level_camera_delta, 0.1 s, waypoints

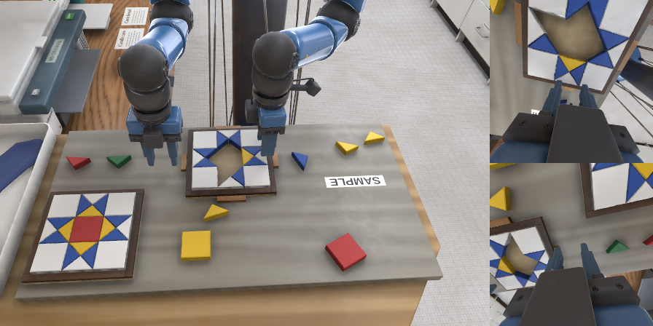R -158 597 499, -1 100 0, -100 -1 -4, 37. L 57 599 546, 0 100 0, -13 0 99, 37. Base. Camera 669, 2 77 63, 100 -2 0

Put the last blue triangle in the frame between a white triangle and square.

R620505515500481499499 L603501525500497499500 B500500500
